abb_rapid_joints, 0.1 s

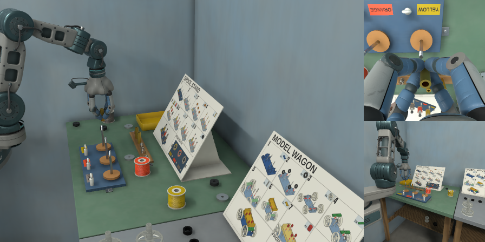R joints 11 -43 9 111 -1 58 -23, 516 162 960, 2 2 -100, 54 84 3, 8, tips 0 -12 157, 14 0 157, 0 15 157, -14 0 157. Torso joints 570. Base. Camera 699 -1315 1544, 8 92 -39, 100 -9 0
MoveAbsJ [10.6,-43.5,9.4,110.9,-0.8,58.1,-23.4], vmax, fine, tool0;
g_MoveTo 8.5;
Set_thumb [0.0,-12.4,156.7];
Set_index [13.6,0.0,157.0];
Set_middle [0.0,15.1,157.2];
Set_ring [-14.0,0.0,156.9];
Set_torso [569.8];
Set_base [0.0,0.0,0.0];

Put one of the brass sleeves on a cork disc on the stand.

MoveAbsJ [11.2,-43.8,9.1,112.3,-0.9,57.6,-23.7], vmax, fine, tool0;
g_MoveTo 0.0;
Set_thumb [0.0,-0.9,150.6];
Set_index [-3.8,0.0,147.5];
Set_middle [0.0,-3.7,146.8];
Set_ring [1.9,0.0,147.9];
